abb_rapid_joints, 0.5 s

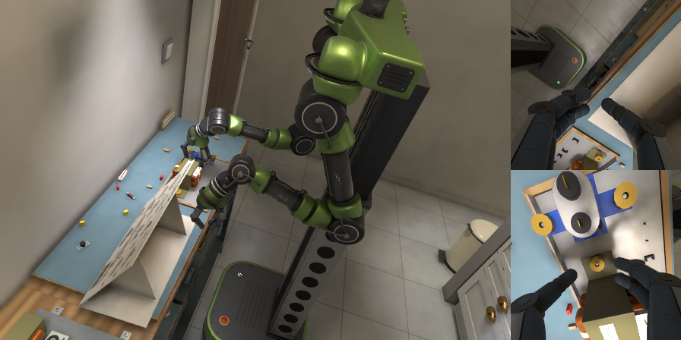R joints -27 -5 112 -25 -74 -141, 459 -79 83, 1 0 -100, -98 21 -1, 49, tips 0 -34 145, 12 32 147, -12 33 147. L joints 1 -35 144 -21 -75 -147, 290 263 141, 0 -1 -100, 82 57 0, 14, tips 0 16 145, 12 -15 146, -12 -15 147. Torso joints 738. Base. Camera 132 1035 1021, 6 -78 -62, -95 -24 21
T_ROB_R: MoveAbsJ [-27.0,-4.9,111.7,-25.0,-74.4,-141.1], vmax, fine, tool0;
T_ROB_R: g_MoveTo 49.0;
T_ROB_R: Set_thumb [0.0,-33.7,145.2];
T_ROB_R: Set_index [11.5,32.2,146.6];
T_ROB_R: Set_middle [-11.5,32.6,146.6];
T_ROB_L: MoveAbsJ [1.2,-35.3,143.7,-21.4,-74.5,-146.5], vmax, fine, tool0;
T_ROB_L: g_MoveTo 14.1;
T_ROB_L: Set_thumb [0.0,16.1,145.3];
T_ROB_L: Set_index [11.5,-14.9,146.4];
T_ROB_L: Set_middle [-11.5,-15.3,146.6];
Set_torso [737.7];
Set_base [0.0,0.0,0.0];

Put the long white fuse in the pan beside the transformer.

T_ROB_R: MoveAbsJ [-30.1,2.5,117.4,-29.3,-83.8,-138.7], vmax, fine, tool0;
T_ROB_R: g_MoveTo 67.9;
T_ROB_R: Set_thumb [0.0,-43.0,145.2];
T_ROB_R: Set_index [11.5,41.8,146.6];
T_ROB_R: Set_middle [-11.5,42.3,146.5];
T_ROB_L: MoveAbsJ [1.3,-35.3,143.7,-21.3,-74.5,-146.6], vmax, fine, tool0;
T_ROB_L: g_MoveTo 14.4;
T_ROB_L: Set_thumb [0.0,16.4,145.4];
T_ROB_L: Set_index [11.5,-15.3,146.5];
T_ROB_L: Set_middle [-11.5,-15.7,146.7];
Set_base [-0.1,0.0,0.0];
